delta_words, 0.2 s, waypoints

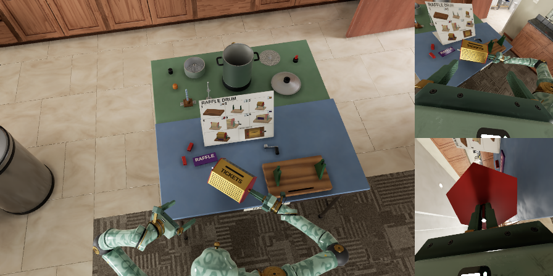R 170 1629 586, -82 0 57, 0 100 0, 10. L -152 1314 392, 65 48 59, 72 -14 -68, 110. Base. Camera 1758, -3 87 49, 100 4 0

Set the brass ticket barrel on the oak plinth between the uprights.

R left 2 up 12 near 2 tipaway 1 ccw 3 tipleft 1 close 10 L right 0 tipaway 0 B500500500
